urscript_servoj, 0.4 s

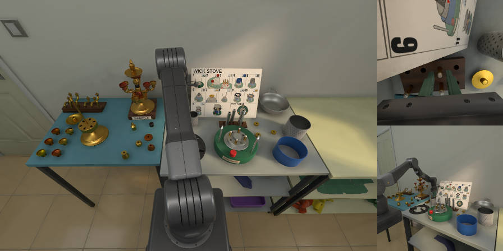R joints -9 74 44 0 62 89, 756 43 842, 0 0 -100, -99 -16 0, 25. Torso joints 535. Base. Head 0 48. Camera -88 1 1575, 67 0 -75, 0 -100 0
servoj([-0.1556, 1.2906, 0.7750, -0.0007, 1.0777, 1.5611])
rq_move(198)
set_torso([0.535])
set_base([0.000, 0.000, 0.0000])
set_head([0.0012, 0.8393])

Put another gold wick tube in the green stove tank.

servoj([-0.1545, 1.3184, 0.7668, -0.0008, 1.0553, 1.5599])
set_base([0.000, 0.000, 0.0001])
